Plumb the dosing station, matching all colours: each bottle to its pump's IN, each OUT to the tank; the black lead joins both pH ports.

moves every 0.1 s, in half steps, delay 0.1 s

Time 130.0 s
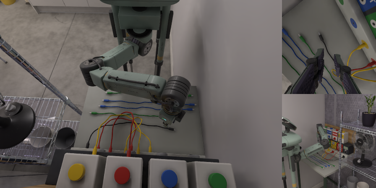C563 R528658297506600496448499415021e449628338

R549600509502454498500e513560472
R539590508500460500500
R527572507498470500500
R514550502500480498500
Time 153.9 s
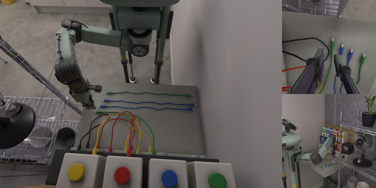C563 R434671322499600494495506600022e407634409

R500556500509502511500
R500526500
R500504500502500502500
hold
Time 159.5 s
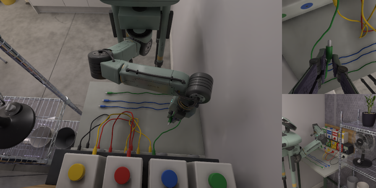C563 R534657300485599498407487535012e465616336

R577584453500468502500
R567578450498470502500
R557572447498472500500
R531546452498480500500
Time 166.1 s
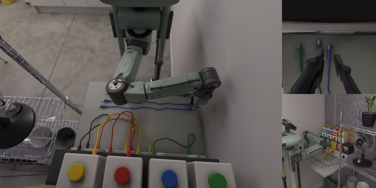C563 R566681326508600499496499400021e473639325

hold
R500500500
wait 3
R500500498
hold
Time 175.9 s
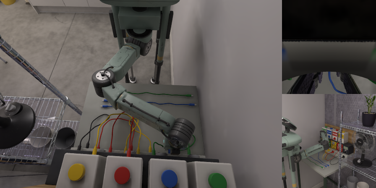C563 R529681273499600492400500506022e458633332

R500500520
R500500518
R501500508
hold
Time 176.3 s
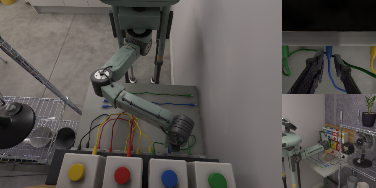C563 R529681276499600492400500506022e457633332

R500500500500500500478
hold
hold
hold
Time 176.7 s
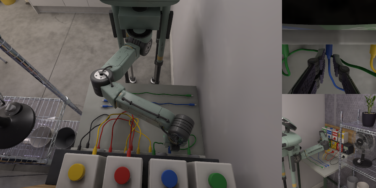C563 R529681276499600492400500506014e457633332

hold
hold
hold
hold
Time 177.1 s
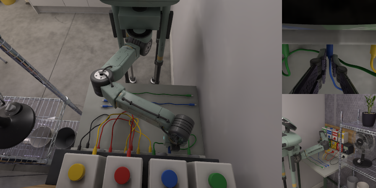C563 R530681276500600492400500505010e457633332

hold
hold
hold
R495502489496502500500
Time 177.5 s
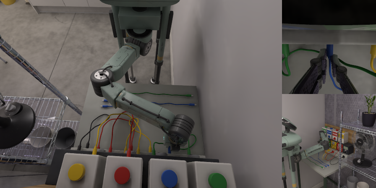C563 R530681276500600492400500505009e457633332

R492504479492502501500
R489504469
R488504461
R488504461
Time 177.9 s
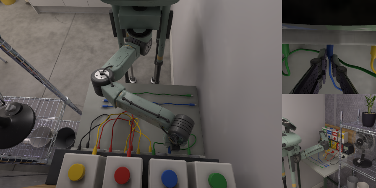C563 R530681275500600492400500504009e457634332

R488502467
R492500485494504501500
R498498500498504500500e496490504
R498498504
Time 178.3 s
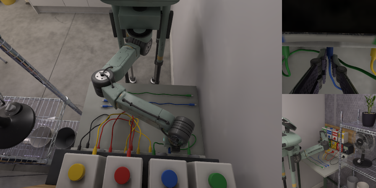C563 R530681275500600493400500504009e457634332

hold
hold
R500500500500500500500 B500500500
hold
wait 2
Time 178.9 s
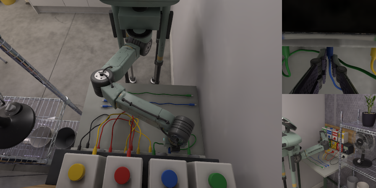C563 R530681275500600492400500504009e457633332

R498500500500500500512
hold
hold
hold
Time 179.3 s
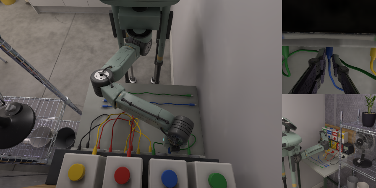C563 R529681275500600492400500504018e457633332

R502498502
R502480514500504502500
R499458530
R500434540
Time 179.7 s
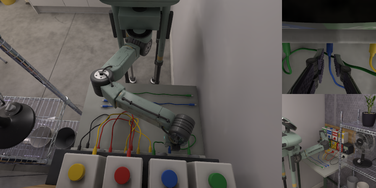C563 R530677278499600492400500506022e456631333

R501422544500504500500e492456521
R502434538500508500500e496458519
R501450530500510500500
R491450531500518500500
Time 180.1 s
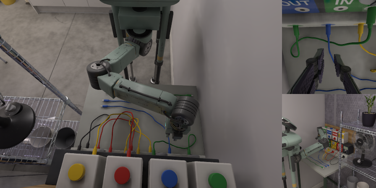C563 R530663286499600491401500511022e455623337

R478436539500526500500
R457422551500534500500e471450544
R440416557498538500500e460446559
R428416560498540502500e455450565
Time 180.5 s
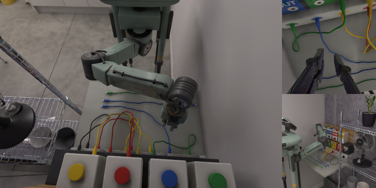C563 R522648296497600491406500533022e449614346

R424418561500540502500e455454569
R416436560500540502500e450464574
R404458563500542502500e439480581
R394482562498542498500e427498589
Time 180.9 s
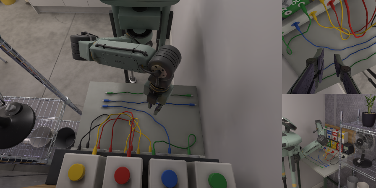C563 R504634310493599491420500559022e438606361

R390500561496540496500e420514595
R389502555495538492500e424524599
R385494551493540491500e429532604
R386484545491538489500e443534599
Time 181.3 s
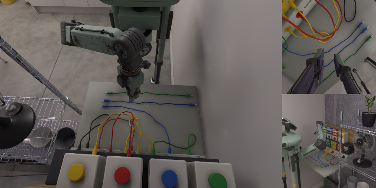C563 R484634320495599488438506578022e425609378

R384484539493538489500e452534596
R393516530500540496500
R404556521509542505500
R415588515515544510500
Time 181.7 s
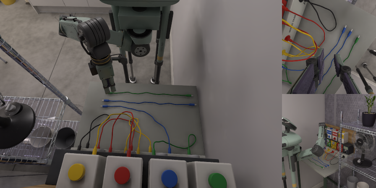C563 R458636328495599487466511594022e413618400

R425602512515544512500
R433608510511542513500e487522532
R438606507507540509500e487526530
R451598508505530506500e487532526
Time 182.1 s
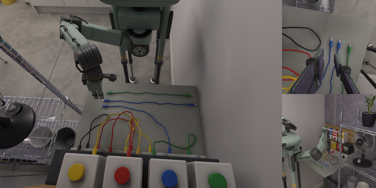C563 R445656331486599498494501600022e411622406

R468580506500516502500e488534519
R486550502
R494520501
R500502500
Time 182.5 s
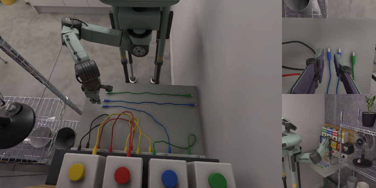C563 R439671331484599501505500600022e408629410

hold
hold
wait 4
R514524500500498500500
R528552501500496500500
